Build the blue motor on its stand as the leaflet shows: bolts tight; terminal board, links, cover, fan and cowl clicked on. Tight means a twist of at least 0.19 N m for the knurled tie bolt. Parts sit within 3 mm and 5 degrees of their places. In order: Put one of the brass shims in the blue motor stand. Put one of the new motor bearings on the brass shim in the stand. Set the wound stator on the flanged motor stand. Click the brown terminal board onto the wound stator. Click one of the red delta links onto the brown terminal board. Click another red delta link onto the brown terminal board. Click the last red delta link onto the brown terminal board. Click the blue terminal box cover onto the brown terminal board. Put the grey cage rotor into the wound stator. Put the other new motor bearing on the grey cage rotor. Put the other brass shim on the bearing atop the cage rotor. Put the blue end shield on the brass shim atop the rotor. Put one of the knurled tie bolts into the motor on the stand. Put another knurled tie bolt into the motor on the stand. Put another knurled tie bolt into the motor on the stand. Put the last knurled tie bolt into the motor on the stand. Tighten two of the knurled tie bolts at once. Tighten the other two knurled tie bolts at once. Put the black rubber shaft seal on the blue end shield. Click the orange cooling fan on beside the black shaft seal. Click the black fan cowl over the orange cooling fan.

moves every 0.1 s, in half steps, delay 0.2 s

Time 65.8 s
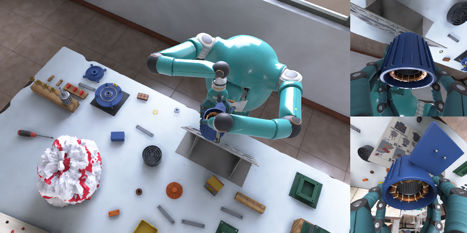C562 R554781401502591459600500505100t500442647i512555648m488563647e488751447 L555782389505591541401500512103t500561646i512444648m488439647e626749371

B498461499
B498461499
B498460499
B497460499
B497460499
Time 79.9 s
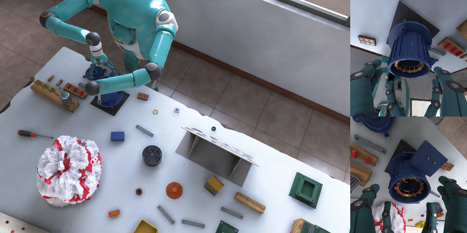C562 R408828486508596474599496515125t500428646i512570646m488570647e338779535 L413830461502584554400501503104t500559649i512438649m488439649e481780456

R455484584512478509500t500504500i500495500m500497500 L574474482470506503500t500496497i500505498m500506498
R435506577511460512500t500512500i500487500m500489500 L591490523474506503500t500495497i500505498m500506498
R419526568510442513500t500512500m500489500 L597502556480508504500t500491499i500508499m500509499
R411536563509436511500t500510500i500488500m500490500e444506597 L598512569484508504500t500493501i500505501m500505501
R410538561509434511500t500506499i500488500m500490499 L597520572483508503500t500477500i500518501m500518501
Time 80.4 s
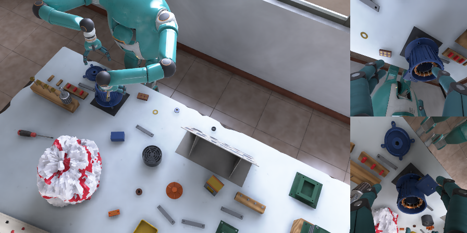C562 R395824507505599484592502538110t500436646i512562647m488564647e327774548 L430824456501595532400499507097t500557646i512442647m488444647e498770455

R410540561509432511500t500504499i500495500m500489499 L593536569483510503500t500501500i500503500m500502500
R412542560509432509500t500505500i500495500m500496500 L588554563485510502500t500503499i500501499e584494531
R411540558508434507500t500507500i500497500m500495500 L572574552485510502500t500502499i500502499m500501499
R415536556508436507500t500501501i500495500m500496500 L555592541485510502500t500503499i500497499m500496499
R427534550507444505500t500515501i500484500m500483500 L537608530484510500500
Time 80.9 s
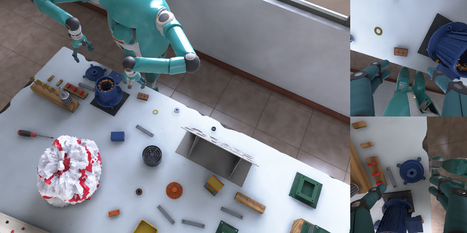C562 R371835525503600494552504585088t500445645i512551647m488551647e315775576 L455834473500599515401498516082t500551646i512451647m488452647e528767461

R439526538505454504500t500502500i500499500m500499500 L523608517484508500500
R457518526504468503500t500506499i500496500m500496500 L512598509487506501500
R476510515504480503500t500496499i500507500m500507500 L502582503489506501500e486546492
R489504509 L500556500e487530493
R497502502m500504500 L500534500
